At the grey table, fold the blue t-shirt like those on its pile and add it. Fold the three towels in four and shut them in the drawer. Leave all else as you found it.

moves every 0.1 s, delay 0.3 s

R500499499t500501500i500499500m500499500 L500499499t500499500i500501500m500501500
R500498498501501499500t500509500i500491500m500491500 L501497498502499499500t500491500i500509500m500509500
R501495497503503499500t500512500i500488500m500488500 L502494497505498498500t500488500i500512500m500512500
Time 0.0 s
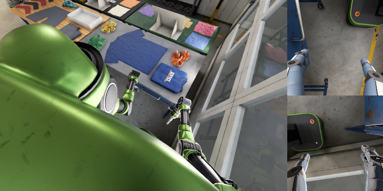C565 R565733307500600500562500579126t500425646i512574647m488574647e558649241 L469733370500600500439500421126t500575645i512426647m488426647e468651302 E538565

R502491495505505497500t500511500i500489500m500489500 L504491494509497495500t500489500i500511500m500511500
R503486494507508496500t500510499i500490499m500490499 L505487492513495493500t500489500i500511500m500511500
R503483492508510495500t500511500i500489500m500489500 L506483491516494491500t500489500i500511500m500511500
R504482492509510495500t500511500i500489500m500489500 L507482490517493491500t500489500i500511500m500511500
R504482492509510495500t500512500i500488500m500488500 L508482490518493490500t500489500i500511500m500511500
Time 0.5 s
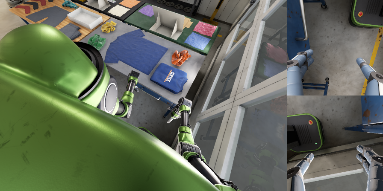C565 R566731306503600504565495575104t500438646i512560647m488560647e557650236 L471731369504600508442509419105t500562646i512439647m488439647e466652295 E538565

R504482493510511495500t500511500i500489500m500489500 L508482490518493490500t500489500i500511500m500511500
R505482492510512495500t500511500i500489500m500489500 L509482491516492490500t500489500i500511500m500511500
R505482492510513496500t500503500i500498500m500498500 L509481493514490489500t500499500i500501500m500501500
R506482492510514497500t500512498i500491499m500491499 L510481495510488488500t500492499i500506499m500506499
R507483492510515499500t500502500i500499500m500499500 L511482496506486487500t500496500i500504500m500504500
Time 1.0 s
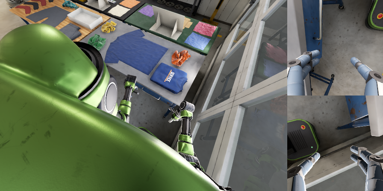C565 R568723304512598517576480562071t500455646i512543647m488543647e554653223 L474723366515593534453537420072t500545646i512456647m488456647e464653276 E538565

R508484492510516500500t500511498i500491499m500491499 L512484497503485486500t500492499i500506499m500506499
R508485492511516501500t500499500i500499500m500499500 L512485498501484486500t500482497i500514499m500514499
R508484492511516501500t500499500 L512485498500484486500t500495500i500504500m500504500
R507484492510516501500t500496501 L511484499500484486500t500504501i500498501m500498501
R507484492510516501500 L511484498500484486500i500494501m500494501
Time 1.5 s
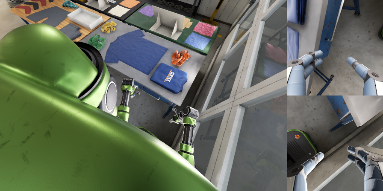C565 R571716301518594527587471541054t500465644i512536646m488536646e551653211 L479716365523585547478551417055t500535645i512464646m488464646e463653268 E538565

R507485492510517501500 L511484498500484486500
R508485492510517501500i500501500m500501500 L512485498500485486500
R508485492510516501500 L512485499500485485500
R508485492510516501500 L512485499499485485500
R508485493510516501500 L511484499499484486500
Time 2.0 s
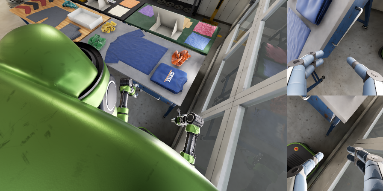C565 R575709299525590536594469514059t500461645i512537646m488537646e547653201 L484709365528580553509552415059t500539646i512462647m488462647e464652264 E538565

R509484494511516502500 L511484499497484486500
R511484494511517503500 L511483500496485486500
R513484495511516504500 L510483501494486486500
R514483496511516505500 L509483502492486487500
R515483497510516505500 L509483503491486487500
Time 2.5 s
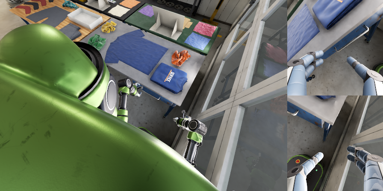C565 R579703296531585542595471487060t500461645i512538646m488538646e542651192 L490703365531576557539545420060t500539646i512462647m488462647e464651261 E538565

R515484497510516506500 L509483503491487487500
R515484497510516506500 L509483503491487487500
R515484497511516506500 L509483503491487487500
R516483497511516506500 L509483503490487486500
R516483496511516506500 L509483502490487486500
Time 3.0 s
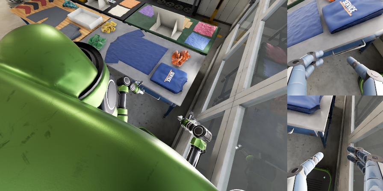C565 R585696295535581547591483461060t500461645i512538646m488538646e537649189 L494696366534576555561526425060t500539646i512462647m488462647e464652263 E538565

R514485497510514505500 L508485502491488488500
R511488497508511504500 L506487502493490490500
R507492498505507503500 L504491501496493493500
R504495499503504501500
hold
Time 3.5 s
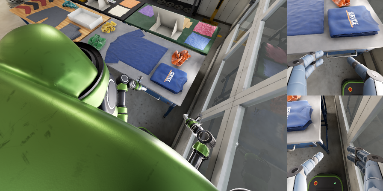C565 R592689294539577550581498441060t500461645i512538646m488538646e532648187 L497689368539577551577504436060t500539646i512462647m488462647e465652265 E538565

hold
R499500499500500500500
hold
hold
hold
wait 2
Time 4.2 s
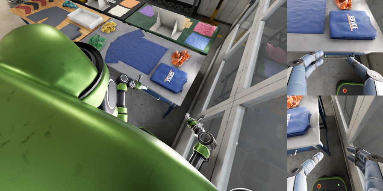C565 R593688294540577551579500438060t500461645i512538646m488538646e531648187 L498688368540576551579500439060t500539646i512462647m488462647e465652264 E538565

hold
B501503500
B504508501
L499500500 B507515501
B509520502
B511526503
B513531503
B515536503
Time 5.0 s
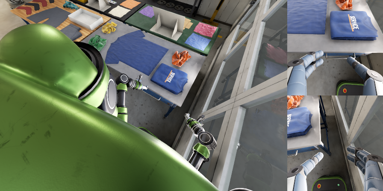C564 R592688295539576551579501438060t500461645i512538646m488538646e530648190 L498688369539576551579501439060t500539646i512462647m488462647e463652267 E538565

B517540504
B519544504
B521549505
B523553505
B525556505
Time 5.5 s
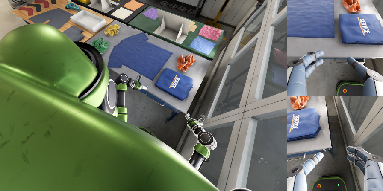C565 R592688294539576551579500438060t500461645i512538646m488538646e530648190 L498688368540576551579500439060t500539646i512462647m488462647e463652267 E538565

B526559505
B527562506
B527564507
B528566507
B529567506
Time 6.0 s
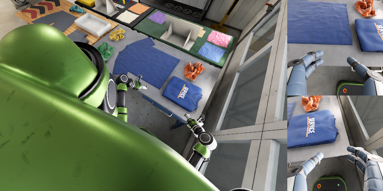C565 R592688294539577551579500438060t500461645i512538646m488538646e529648191 L498688368540576551579500439060t500539646i512462647m488462647e463652268 E538565

B529568506
B529568506
B529568507
B529567507
B529566506
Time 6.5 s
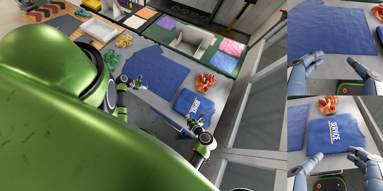C565 R592688294539577551579500438060t500461645i512538646m488538646e529648191 L498688368540576551579500439060t500539646i512462647m488462647e463652268 E538565

B528564506
B527562506
B526560506
B525557505
B523553505
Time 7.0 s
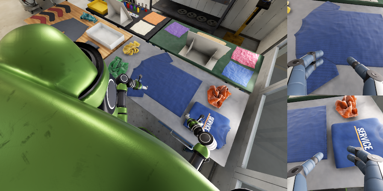C565 R593688294540577551579500438060t500461645i512538646m488538646e530648190 L498688368540576551579500439060t500539646i512462647m488462647e463652267 E538565

B521549505
B520546504
B518542504
B516537504
B513531503
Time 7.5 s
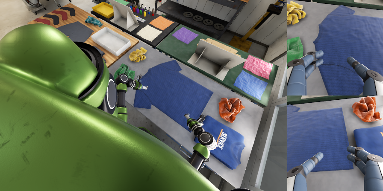C565 R593688294540577551579500438060t500461645i512538646m488538646e530648189 L498688368540576551579500439060t500539646i512462647m488462647e464652266 E538565

B511526502
B509521502
B507515502
B504509501
B502504500
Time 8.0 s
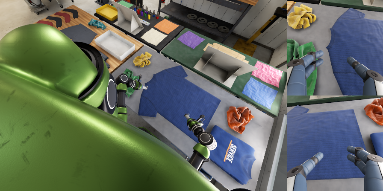C565 R593688294540577551579500438060t500461645i512538646m488538646e531648187 L498688367540576551579500439060t500539646i512462647m488462647e465652264 E538565

hold
hold
hold
hold
hold
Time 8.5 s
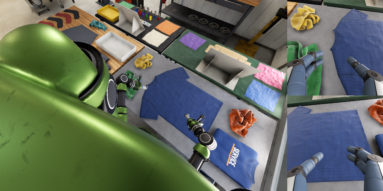C565 R593688294540577551579500438060t500461645i512538646m488538646e531648187 L498688368540576551579500439060t500539646i512462647m488462647e465652264 E538565

E499500
E484499
E456497
E422494
E396492
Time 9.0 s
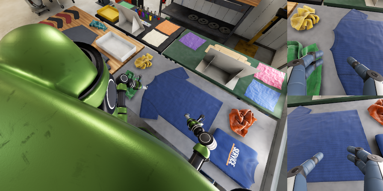C565 R592688294539577551579500439060t500461645i512538646m488538646e531648187 L498688368539576551579500439060t500539646i512462647m488462647e465652264 E538565

E386491
E394492
E421494
hold
hold
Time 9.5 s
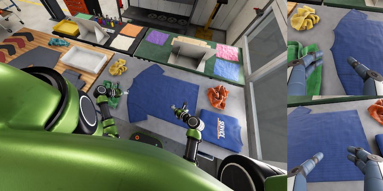C563 R558689328513577563598500479060t500461645i512538646m488538646e550648205 L441689353513576563598500480060t500539646i512462647m488462647e457652245 E512563

hold
hold
hold
hold
hold
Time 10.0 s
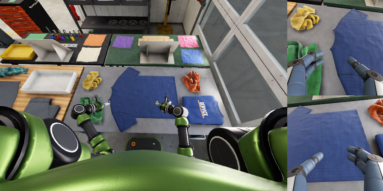C562 R537689338500577564600500501060t500461645i512538646m488538646e555648216 L417689337499576565600500501060t500539646i512462647m488462647e456653236 E500562

R504502498498501500500t500501500 L507503498498498499500t500499500i500501500m500501500
R509505497496501501500t500507499i500495500m500495500 L514506496495495498500t500493499i500506499m500506499
R516509495493502501500t500503500i500497500m500497500 L525511493491492496500t500496500i500504500m500504500
R522512493491503501500t500507499i500495500m500495500 L533514491488489495500t500493499i500505499m500505499
R525514492489503501500t500515497i500487498m500487498 L538517490486488494500t500486497i500511498m500511498
R526515492488504502500t500503500i500497500m500497500 L539518490486487494500t500501500i500501500m500501500
R526515492488504502500t500497501i500501500m500501500 L539518490486487494500t500504501
